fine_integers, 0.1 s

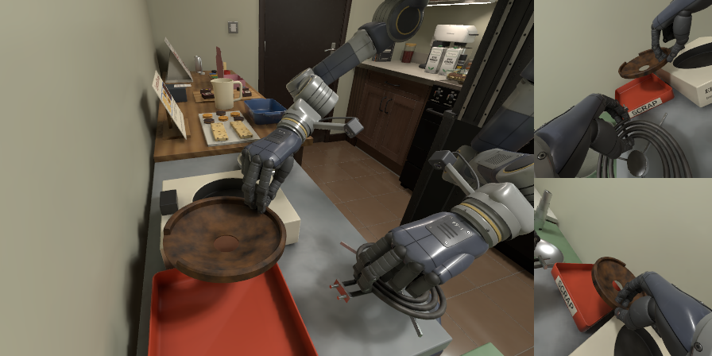R 573 117 138, 32 21 -92, 78 50 39, 4, tips 15 37 124, 24 56 125, 6 57 125, -10 43 56, -22 42 50. L 447 285 97, 33 -14 -93, -94 -8 -32, 32, tips 15 -23 124, 24 -70 125, 6 -70 125, -10 -43 56, -22 -42 51. Base. Camera 684 459 417, -28 -80 -53, -95 32 2
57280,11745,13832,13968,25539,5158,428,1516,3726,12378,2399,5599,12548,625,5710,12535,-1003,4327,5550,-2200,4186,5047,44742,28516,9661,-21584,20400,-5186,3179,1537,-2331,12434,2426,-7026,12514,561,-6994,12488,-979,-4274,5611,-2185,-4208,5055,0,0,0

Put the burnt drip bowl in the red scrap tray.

58776,16008,13804,13512,25761,5273,0,1751,5801,11499,2173,4428,12044,538,4535,11933,-1036,4267,5563,-2161,4187,5039,44725,28509,9692,-21604,20419,-5165,1697,1853,-5379,11374,2177,-5481,12074,570,-5648,12025,-1000,-4218,5595,-2136,-4168,5087,22,2,0
